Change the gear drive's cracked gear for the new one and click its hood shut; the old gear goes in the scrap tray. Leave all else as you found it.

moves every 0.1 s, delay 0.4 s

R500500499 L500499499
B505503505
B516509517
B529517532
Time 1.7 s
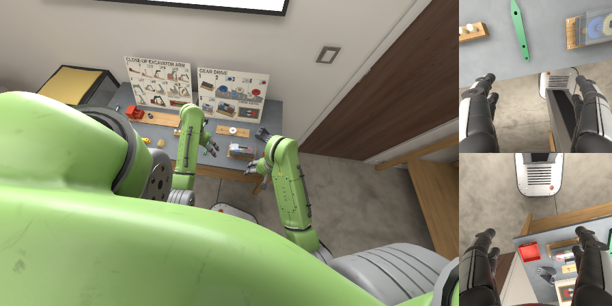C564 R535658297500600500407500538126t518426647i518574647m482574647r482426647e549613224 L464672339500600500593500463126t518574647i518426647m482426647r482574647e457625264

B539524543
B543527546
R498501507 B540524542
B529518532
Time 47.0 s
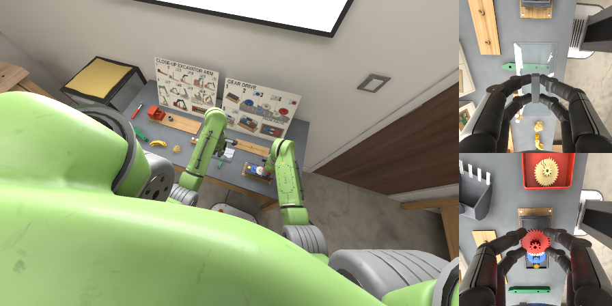C564 R549691314500600500467500406025t519479646i518520646m482523646r482477646e548620237 L485675336500600500467500406007t519511646i518488646m482489646r482512645e457628266

R500503500
R500503500
R499503499
R499504498
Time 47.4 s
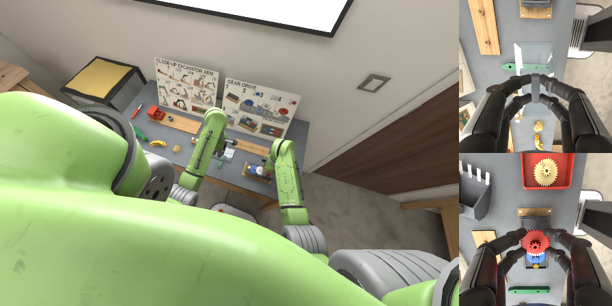C564 R549691314500600500467500406025t519479646i518520646m482523646r482477646e548620237 L485674336500600500467500406007t519511646i518488646m482489646r482512645e457628266

R500504498
R500503499
hold
hold
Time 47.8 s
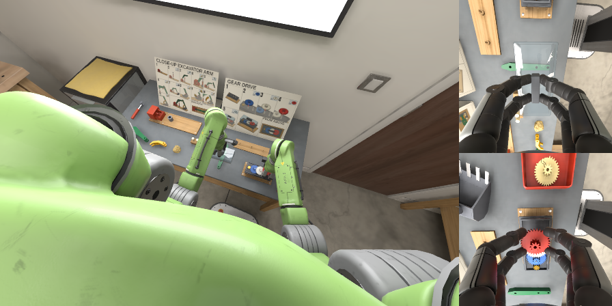C564 R548692314500600500467500406025t519479646i518520646m482523646r482477646e548620237 L485675336500600500467500406007t519511646i518488646m482489646r482512645e457628266

hold
R500502499
R500506499
R500508499
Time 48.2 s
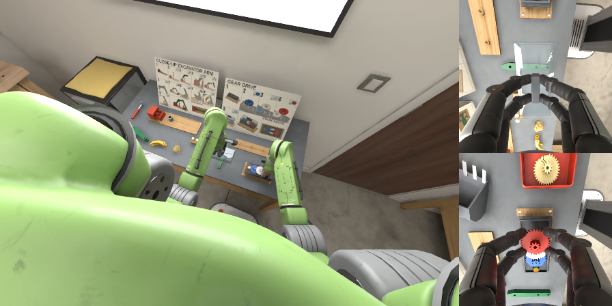C564 R549694314500600500467500406025t519479646i518520646m482523646r482477646e548621237 L485675336500600500467500406007t519511646i518488646m482489646r482512645e457628266

R500508499
hold
R500501499
hold
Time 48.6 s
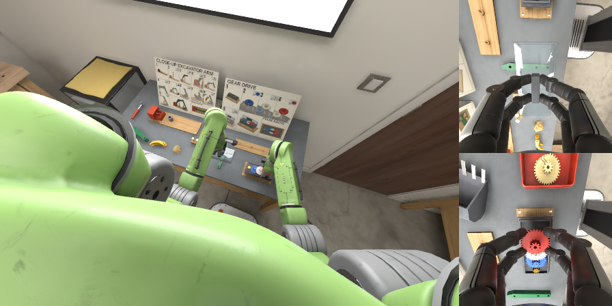C564 R549695314500600500467500405025t519479646i518520646m482523646r482477646e548621238 L485674336500600500467500406007t519511646i518488646m482489646r482512645e457628266

hold
R500499499t500504499i500494498m500493498r500507498
Rt500501500i500499500m500500501r500501500
Rt500499500i500501500m500501500r500499500
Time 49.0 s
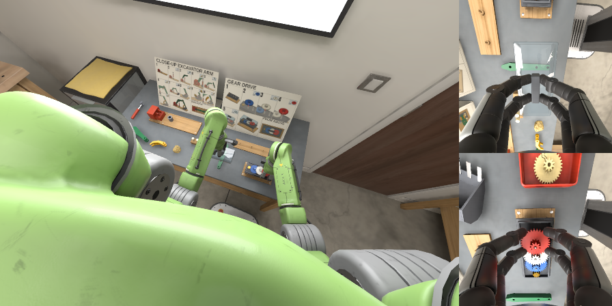C564 R548697314500600500467500406025t519479646i518520646m482523646r482477646e548622238 L485675336500600500467500406007t519511646i518488646m482489646r482512645e457628266

R500499499t500498500i500501500m500501500r500499500
Rt500498500i500502500m500502500r500498500
R500498499t500497500i500502500m500502500r500498500 L501499498
R500497499t500493500i500509500m500506500r500493500 L508499496
R500495499i500508500r500494500 L517499493501500499500
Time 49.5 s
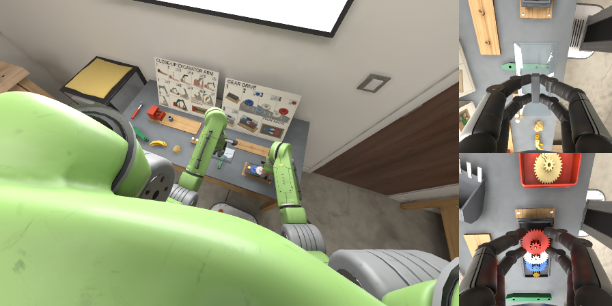C564 R549697314500600500467500406029t519478646i518522646m482525647r482476647e548622238 L485675336500600500467500406007t519511646i518488646m482489646r482512645e457628266

R500490499i500506500r500496500 L529499488
R501482499r500499500 L539499484501500498500
R508473498 L546499481502500498500
R519468498 L550499479
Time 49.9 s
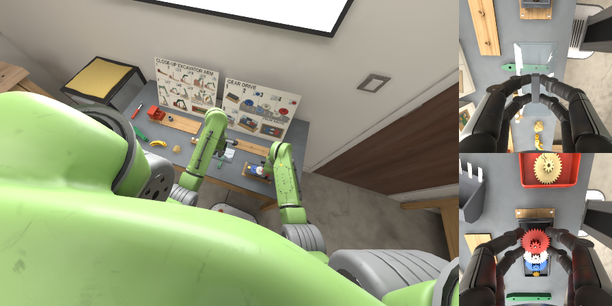C564 R549696314500600500467500406039t519472646i518527647m482529647r482471647e548622238 L487674335500600500467500406007t519511646i518488646m482489646r482512645e457628266

R534474496 L551499479501501498500
R547483495 L551499480501501497500
R553488495 L552499480501500497500
R553489495 L550500480501500498500t499470483i501543467m501541472
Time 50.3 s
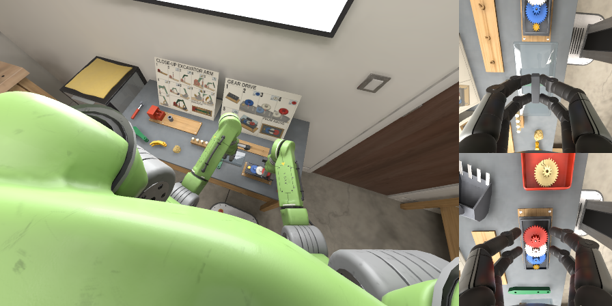C564 R551687314500600501467501406045t519470646i518531647m482531647r482469647e549618236 L504675329501600502467503406007t519511646i518488646m482489646r482512645e459627267

R551490495 L543505482501500498500
R547491495 L533510486501500498500
R536493495 L518515492
R524494497 L506516497
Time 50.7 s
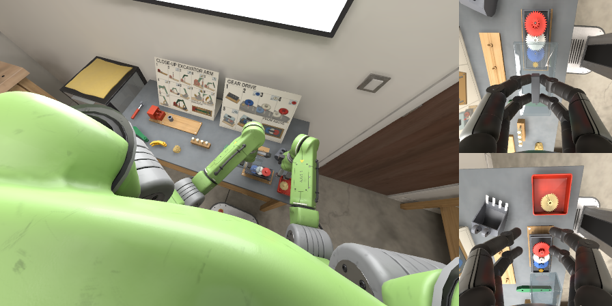C564 R570680312499600501467500406045t519470646i518531647m482531647r482469647e551616238 L526675321504600504466505406007t519511646i518488646m482489646r482512645e465626272

R512496498 L499511499
hold
hold
hold
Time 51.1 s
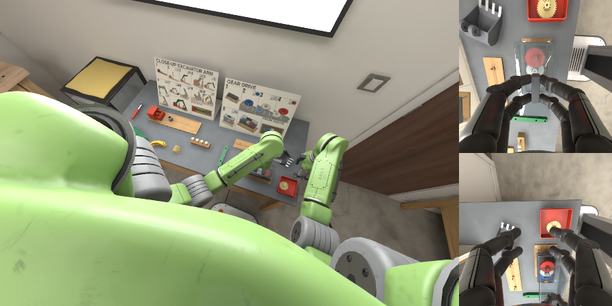C564 R588677310499600500467500406045t519470646i518531647m482531647r482469647e554614241 L537680316504600505466506406007t518511646i518488646m482489646r482512645e469627273

hold
hold
L499504499
L499508499500499499500
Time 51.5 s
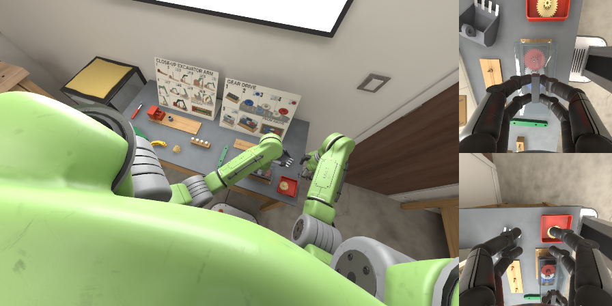C564 R590676310500600500467500406045t519470646i518531647m482531647r482469647e555614241 L538682316505600505466507406007t518511646i518488646m482489646r482512645e469628273

L499510500
L499509500
L499506499
L499504499
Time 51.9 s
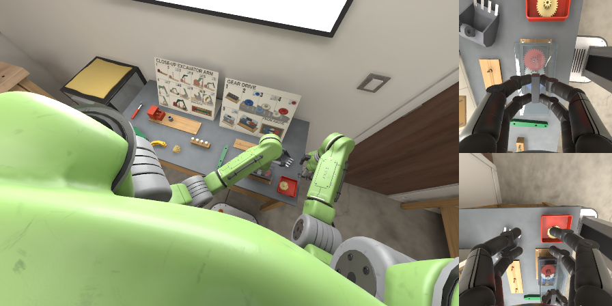C564 R590676310500600500467500406045t519470646i518531647m482531647r482469647e555614241 L537683316506600505466507406007t518511646i518488646m482489646r482512645e468628273

L500502500
L502500501
L503499501
L503499501
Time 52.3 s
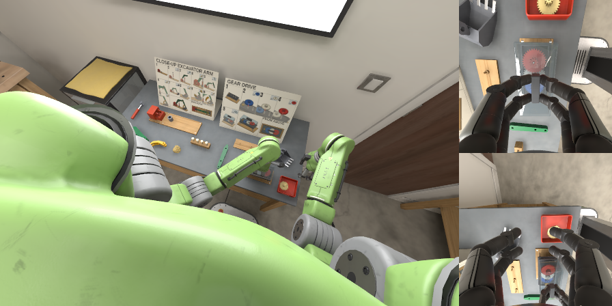C564 R590676310500600500467500406045t519470646i518531647m482531647r482469647e555614241 L538687316506600505467507406007t518511646i518488646m482489646r482512645e468629273

L503500501499500501500
L503501501498500503500
L503502502497500503500
L502502502496500503500
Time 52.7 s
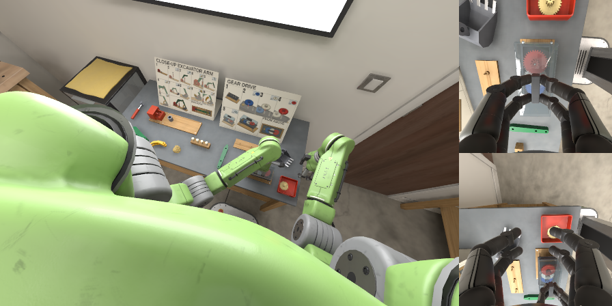C564 R590676310500600500467500406045t519470646i518531647m482531647r482469647e555614241 L539687317505600505467507406007t518512646i518489646m482489646r482512645e470629273

L501503500
L500503499499499500500
hold
L499501499
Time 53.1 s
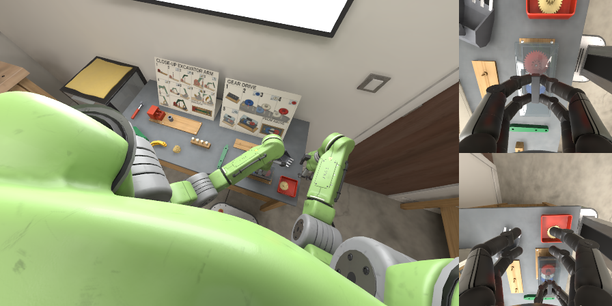C564 R590676310500600500467500406045t519470646i518531647m482531647r482469647e555614242 L539688318500600501467501406007t518512646i518489646m482489646r482512645e474628276

hold
hold
L500503499
L500506498
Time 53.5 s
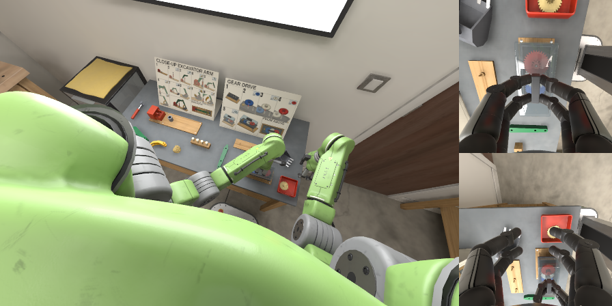C564 R590676310500600500467500406045t519470646i518531647m482531647r482469647e555614241 L539689318500600500467500406007t518512646i518489646m482489646r482512645e474628277

L499509498
L499512498e500507499
Re500497500 Lt500468480i500542470m500543470r500460472e499508499
hold
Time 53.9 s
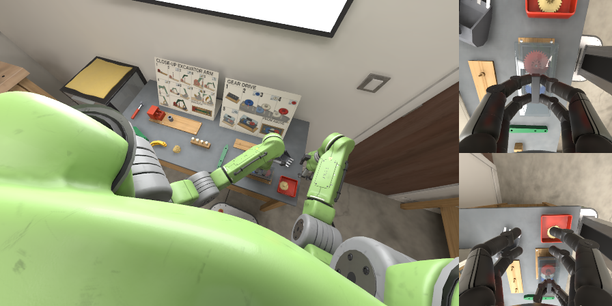C564 R590676310500600500467500406045t519470646i518531647m482531647r482469647e555614242 L539689318501600500467500406007t518512646i518489646m482489646r482512645e474628277

L500507499
L500503499
L500499499
L500497499
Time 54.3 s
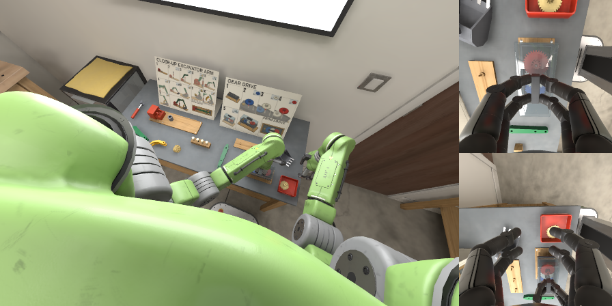C564 R590676311500600500467500406045t519470646i518531647m482531647r482469647e556613242 L540689318501600500467500406007t518511646i518489646m482489646r482512645e475628277

L500495498
L500494498
hold
hold
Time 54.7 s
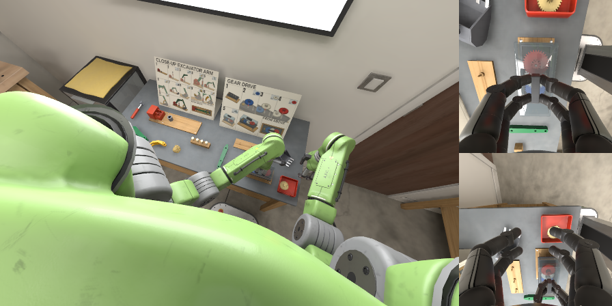C564 R590676310500600500467500406045t519470646i518531647m482531647r482469647e555613241 L539688317500600499467499406007t518511646i518488646m482489646r482512645e474628276

L500496499t500483492i500524488m500525488r500477489
L500497499t500501500i500501500m500501500r500499500
Li500499500m500499500r500501500
L500498499t500501499i500499499m500499499r500501499
L500499499t500501499i500499499m500499499r500501499
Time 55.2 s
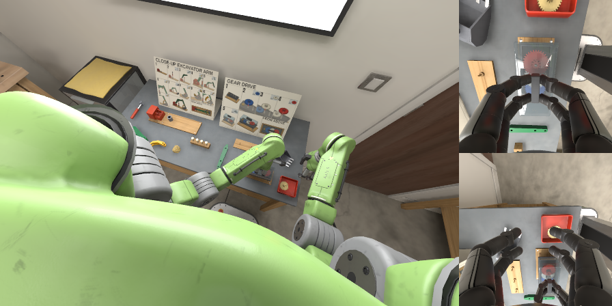C564 R590676310500600500467500406045t519470646i518531647m482531647r482469647e554612241 L539688317500600500467500406007t518511646i518488646m482488646r482512645e473628275

Lt500502499i500499499m500499499r500502499
Lt500509500i500492500m500491500r500509500
L499497499t500514501i500486500m500486500r500514501
L499492499t500517501i500482500m500482500r500518501
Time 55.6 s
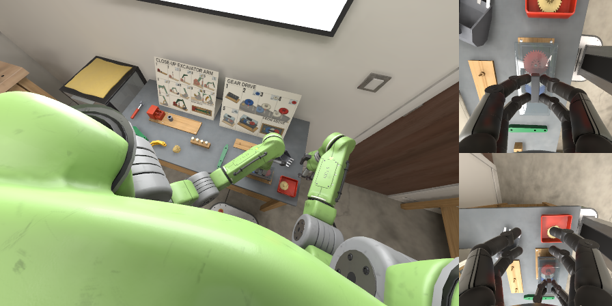C564 R590676310500600500467500406045t519470646i518531647m482531647r482469647e555613241 L539688317500600500467500405013t518514646i518485646m482485647r482514646e474628276

L498486499t500516500i500483500m500483500r500517500
L497477500t500510500m500489500r500511500
L494470501
L486468504
